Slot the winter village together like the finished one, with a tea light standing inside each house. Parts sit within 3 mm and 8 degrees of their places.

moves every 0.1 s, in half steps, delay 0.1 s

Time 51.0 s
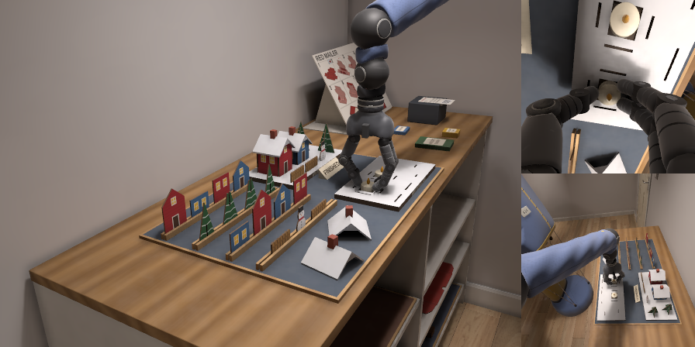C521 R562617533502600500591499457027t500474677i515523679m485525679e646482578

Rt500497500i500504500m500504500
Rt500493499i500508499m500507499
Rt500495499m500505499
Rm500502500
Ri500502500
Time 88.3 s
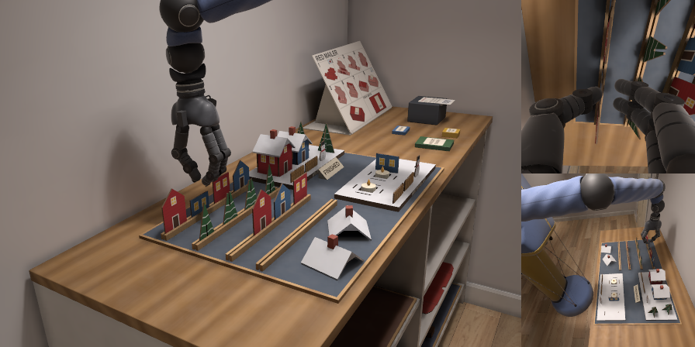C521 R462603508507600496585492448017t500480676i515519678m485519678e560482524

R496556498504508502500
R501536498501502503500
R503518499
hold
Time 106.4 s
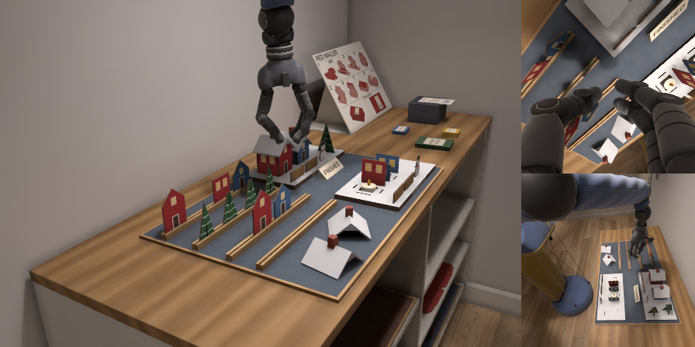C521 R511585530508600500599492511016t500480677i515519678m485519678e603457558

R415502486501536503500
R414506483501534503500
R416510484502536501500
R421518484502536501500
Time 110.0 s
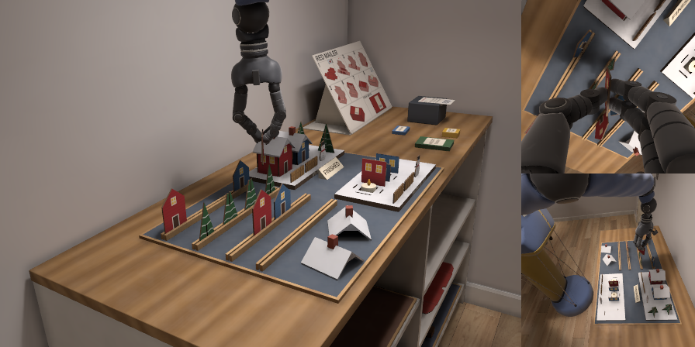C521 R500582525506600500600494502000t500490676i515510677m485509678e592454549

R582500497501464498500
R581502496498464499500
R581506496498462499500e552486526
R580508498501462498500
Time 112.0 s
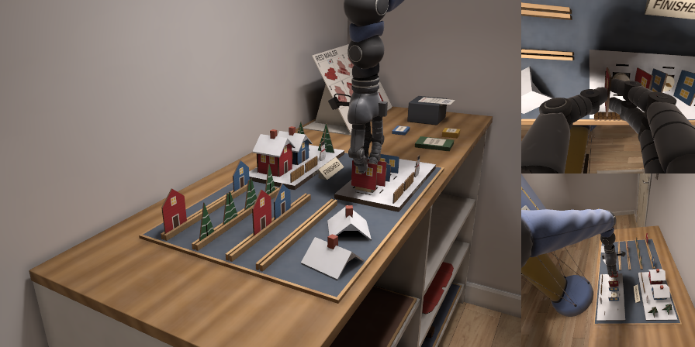C521 R558603525504600506555493584000t500490676i515510677m485509678e632464573

hold
R501500498
R502504496501498498500
R500506496501496498500
R499504497
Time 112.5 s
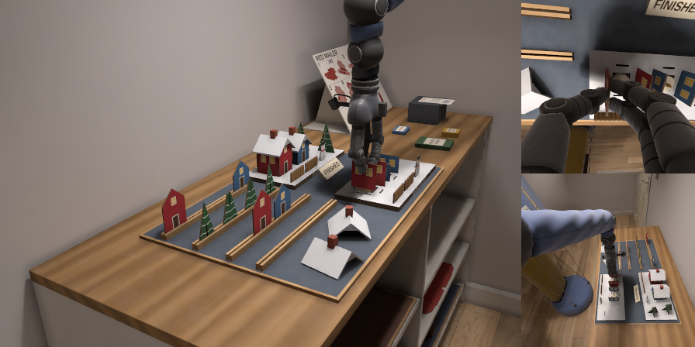C521 R558603525505600506554492584000t500490676i515510677m485509678e632464572

R501504498
R501506498
R501510498
R499510497
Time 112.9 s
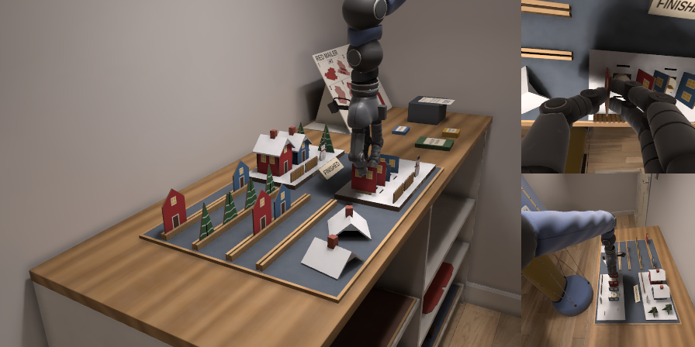C521 R558605525505600506553492584000t500490676i515510677m485509678e631465572

R500508496
hold
hold
Rt500522488m500481491
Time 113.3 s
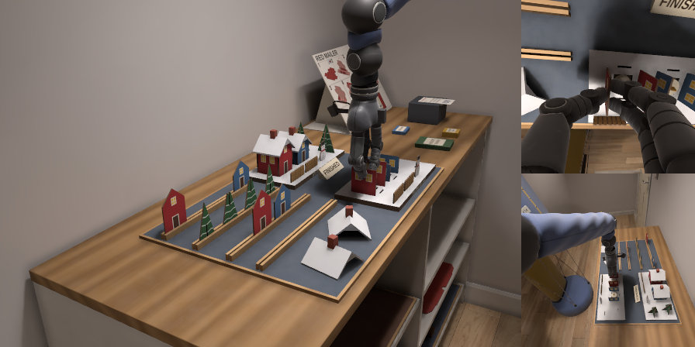C521 R558607525505600506553492584000t500490676i515510677m485509678e630466572

Rt500511495i500491496m500491496
R501498498t500499500i500500501m500500501
Rt500498500i500502500m500502500
R500494496500502500500t500498500i500503500m500503500
R499478497500506500500t500497499i500504499m500504499
R496458495500512500500t500493500i500507500m500508500
R483444494500524500500
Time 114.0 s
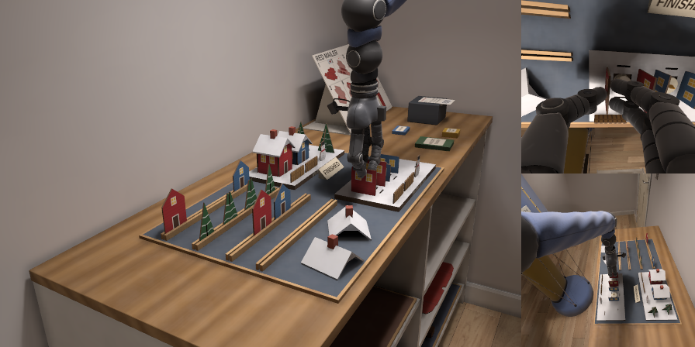C521 R558604525505600506556492583005t500486676i515514677m485513678e631465572

R469440491500534500500t500495501e486470488
R452444489500536500500e475476487
R444450487500536500500e469484486
R442460486500538500500e462490483
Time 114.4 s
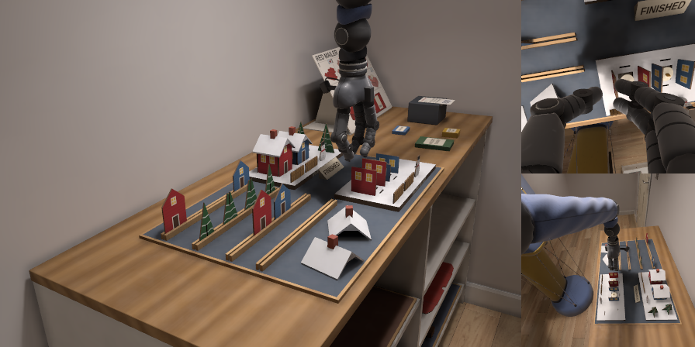C521 R550593524506600504573493568016t500480677i515519678m485519678e629459570

R439464487500538500500
R435468487500538500500
R433472486500538500500
R431478485502538501500
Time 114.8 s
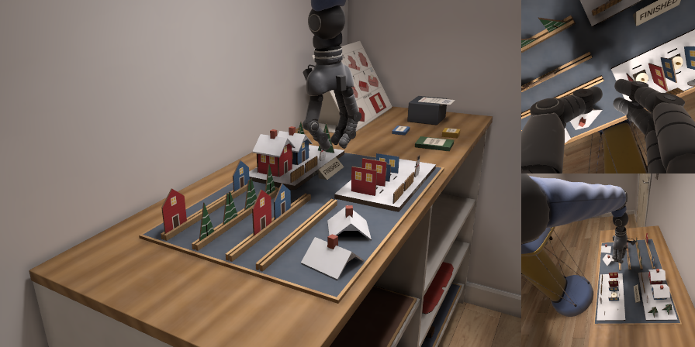C521 R535585521508600502591492541017t500480677i515519678m485519678e617457565

R431482485501536503500
R431486485499536502500e447494471
R431488485499538502500e443476462
R429490484502538501500e441484461
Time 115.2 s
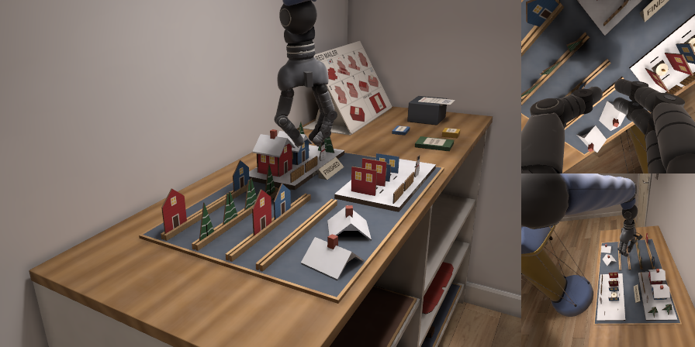C521 R522583519507600500598493518017t500480677i515519678m485519678e609457561

R431498485502536501500
R429506484501536503500
R433512486501538503500
R435520487502538501500
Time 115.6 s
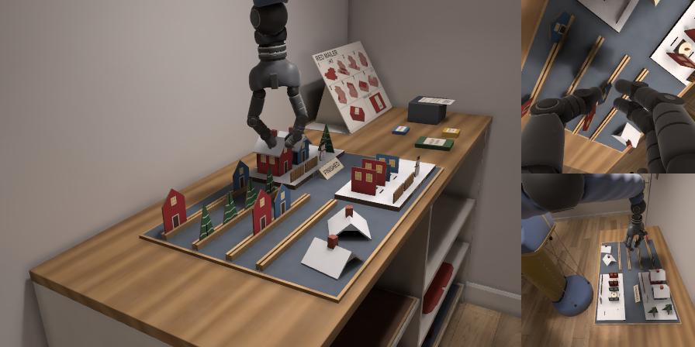C521 R507584516507600499599493491017t500480677i515519678m485519678e597456554

R438528486502538501500
R446538486501536503500
R456550489501536503500
R470560493501538503500
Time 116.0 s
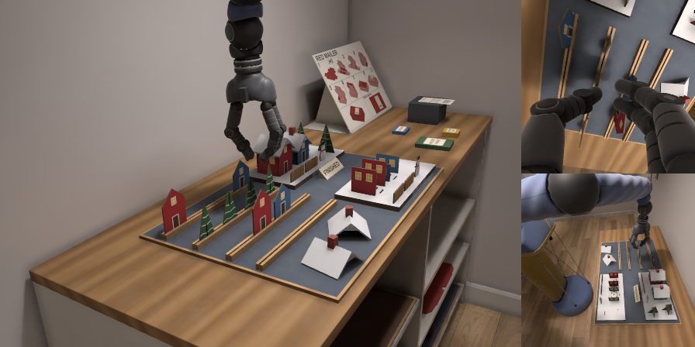C521 R494591514507600498593493464017t500480677i515519678m485519678e587464548

R481566493502536501500e476556490
R493570496502522501500
R497572496
R502558496
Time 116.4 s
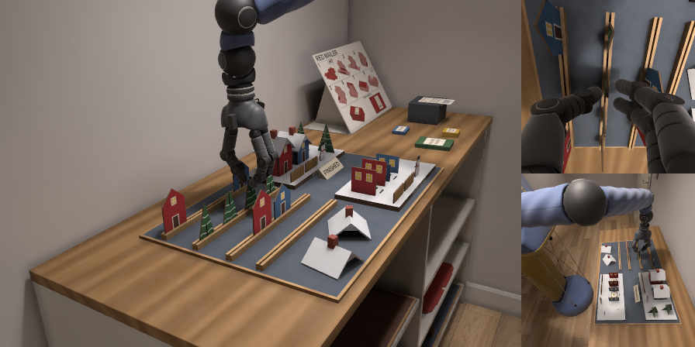C521 R490606513506600497584493445017t500480677i515519678m485519678e582476546

R501538498
R501516498
R502504496
hold
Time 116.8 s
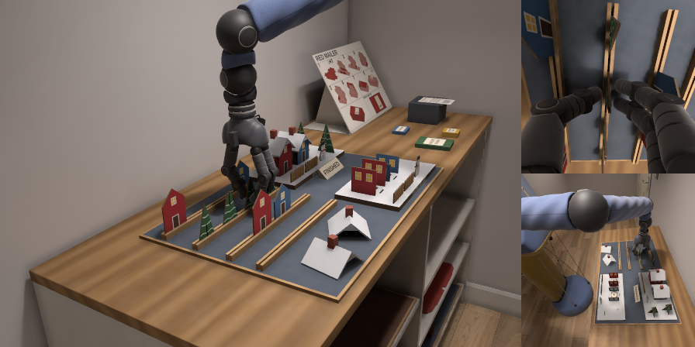C521 R491613514506600497584494446017t500480677i515519678m485519678e580482546

hold
Rt500504500i500497501m500495500
Rt500505500i500496500m500494500
Rt500505500i500495500m500494500
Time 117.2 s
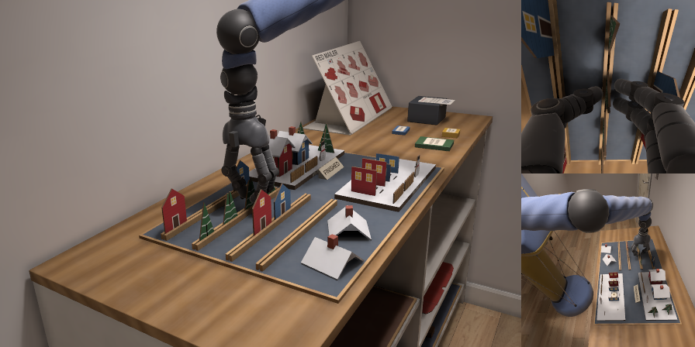C521 R491613513506600497584494446011t500483677i515517678m485516679e581482546

Rt500505500i500494500m500494500
Rt500505500i500495500m500494500
Rt500505500i500495500m500494500
Rt500501500i500495500m500498499
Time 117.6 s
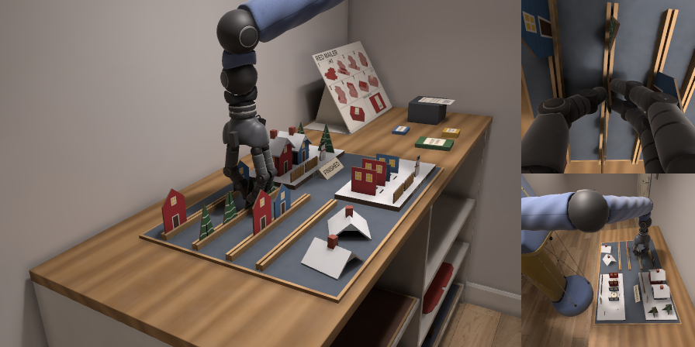C521 R491613513506600497584494446001t500488677i515512678m485511679e581482546

Rt500509496i500493497m500492496
R501494498t500518490i500487493m500485492
R501478498t500526485i500482490m500480490
R506458501t500524486
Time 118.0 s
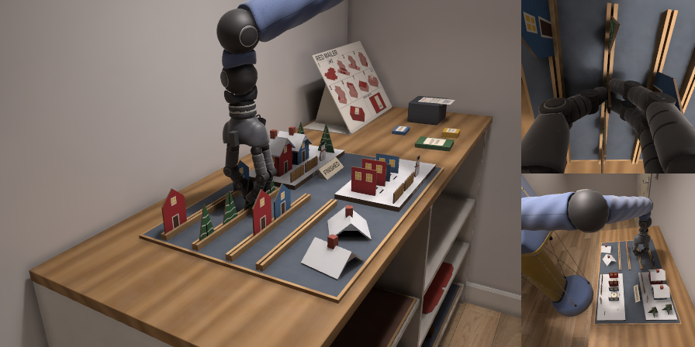C521 R491613514506600497584494446000t500489676i515509678m485509678e581482546

R532446512
R562444527t500523488
R584450538e577466555
R591458542498502499500e581468553
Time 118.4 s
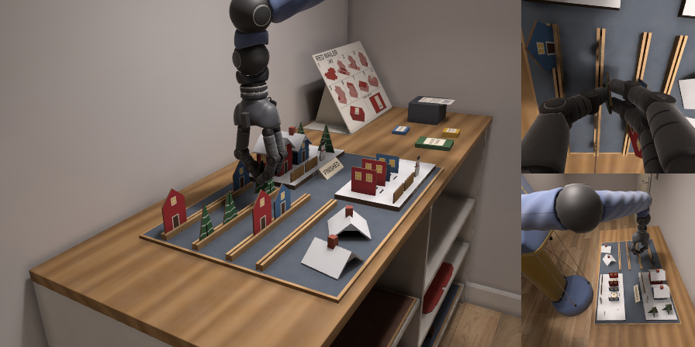C521 R499602518505600498584494446000t500490676i515509677m485509678e588475551

R594466541
R594472541
R594474541
R594476544
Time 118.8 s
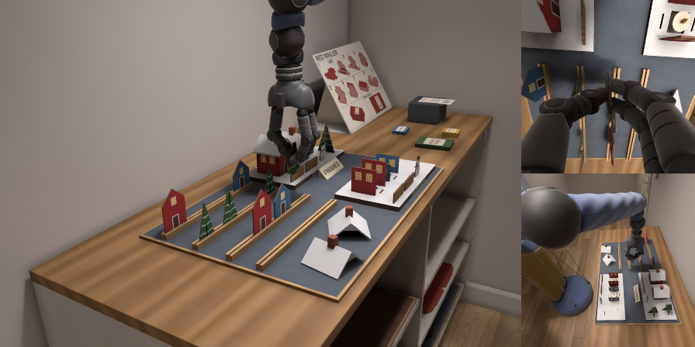C521 R519596527505600497583494445000t500490676i515509677m485509678e607469563

R596478545e591486537
R596482545e591486533
R595482542
R595484542
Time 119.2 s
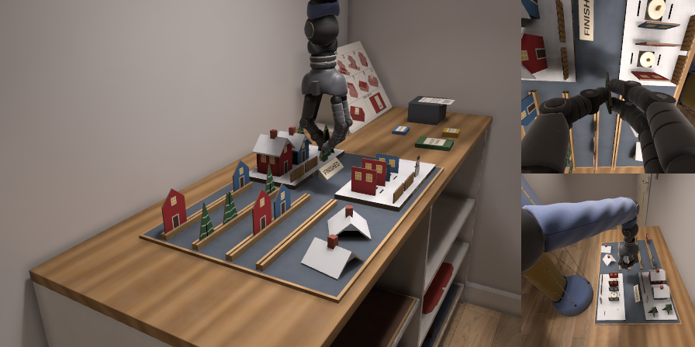C521 R539592537505600497583494445000t500490676i515509677m485509678e628466571

R596488545
R596490545e597502520
R596494545499500497500e601500518
R597494543
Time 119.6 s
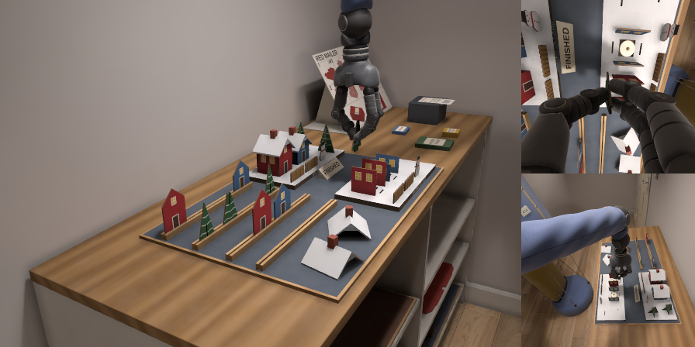C521 R560590547505600497583494445000t500490676i515509677m485509678e650465577

R597500543
R596504545
R594510544e601518504
R594516544e597520500
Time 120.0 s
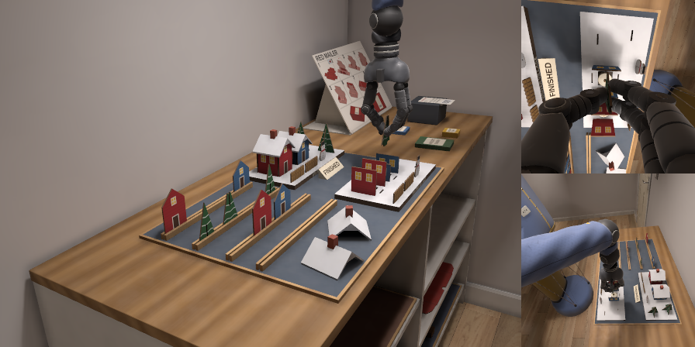C521 R580591557506600496583493445000t500490676i515509677m485509678e672468580

R592530540e587528497
R583542536e576534496
R562552527
R540558518
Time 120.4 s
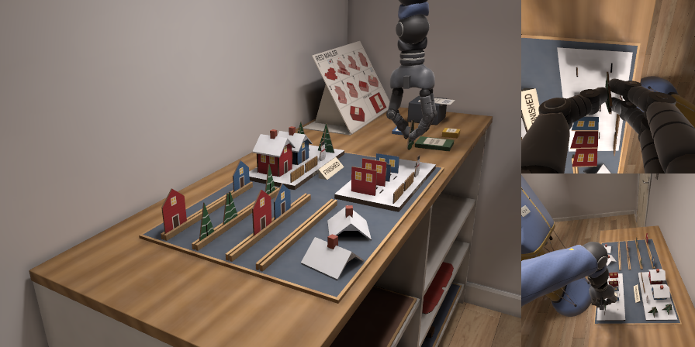C521 R598598566506600496583493445000t500490676i515509677m485509678e692473579

R519550507
R506534501
R501516498
hold
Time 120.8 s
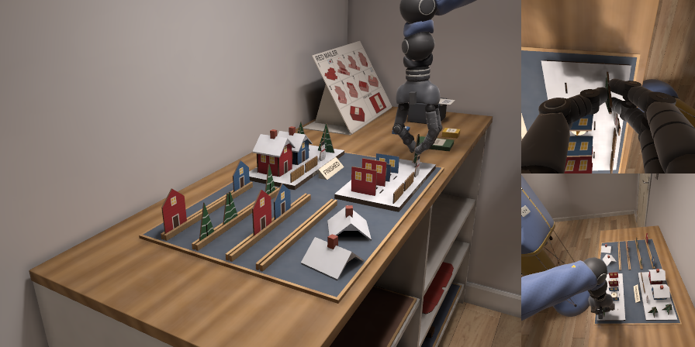C521 R602608567506600496583492445000t500490676i515509677m485509678e695478579

R502496496
hold
hold
R499500497499498497500
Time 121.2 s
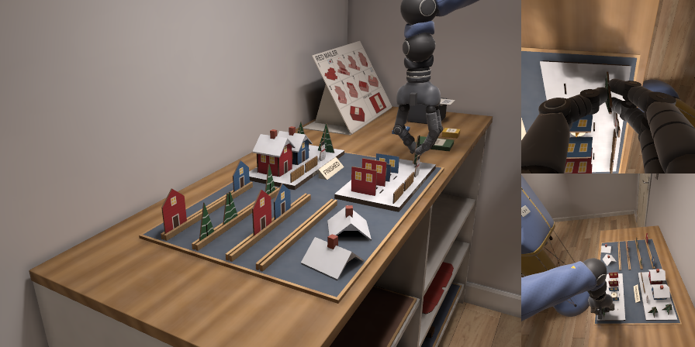C521 R603608567506600496583493445000t500490676i515509677m485509678e695478579

R499502497498496495500
R499504497
R499504497
R502504496
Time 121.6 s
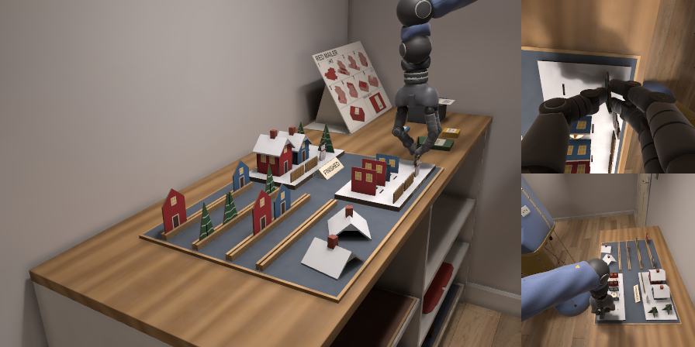C521 R602610567509600495584490447000t500490676i515509677m485509678e693478580

R502506496
R499508497
R499510497
hold
